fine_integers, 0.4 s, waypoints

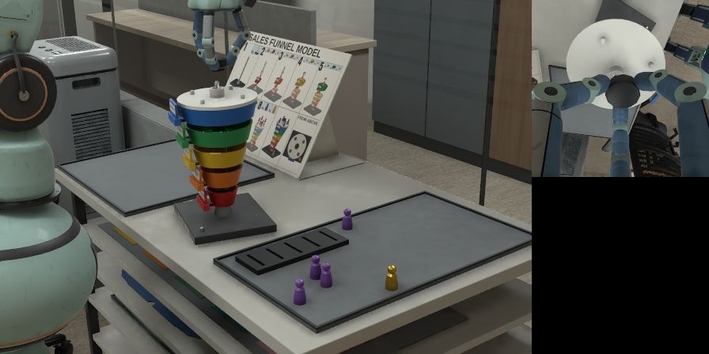R 361 28 1106, 0 -1 -100, -96 29 0, 28, tips 0 -20 145, 21 12 146, -19 11 146. Base. Camera -327 -1188 1389, 51 79 -34, 83 -55 -3
36123,2815,110560,18665,-25174,70,2849,0,-2021,14511,2109,1206,14575,-1916,1128,14577,0,0,0

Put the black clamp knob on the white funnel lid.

36392,4289,109973,20243,-23923,73,1371,0,-111,13558,-887,-290,12725,1148,-45,12728,2,5,5
